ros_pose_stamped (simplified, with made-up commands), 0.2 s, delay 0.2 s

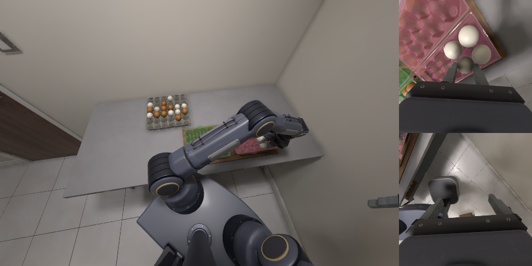R 326 -398 1156, 0 0 -100, 0 -100 0, 110. L 547 -74 865, 1 23 -97, -2 -97 -23, 38. Base. Head 35 58. Camera 29 37 1568, 43 30 -85, 57 -82 0
right_pose: {position: {x: 0.3259, y: -0.3980, z: 1.1555}, orientation: {x: -1.000, y: 0.000, z: 0.001, w: 0.001}}
right_gripper: {position: 0.1100}
left_pose: {position: {x: 0.5468, y: -0.0736, z: 0.8646}, orientation: {x: -0.993, y: 0.010, z: -0.002, w: 0.114}}
left_gripper: {position: 0.0385}
base: {forward: 0.0000, left: 0.0000, turn_left: 0.000}
head: {pan: 0.611, tilt: 1.013}

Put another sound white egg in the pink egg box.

right_pose: {position: {x: 0.3259, y: -0.3982, z: 1.1554}, orientation: {x: -1.000, y: 0.000, z: 0.000, w: 0.001}}
left_pose: {position: {x: 0.5469, y: -0.0729, z: 0.8751}, orientation: {x: -0.993, y: 0.010, z: -0.002, w: 0.114}}
left_gripper: {position: 0.0435}
head: {pan: 0.610, tilt: 1.013}
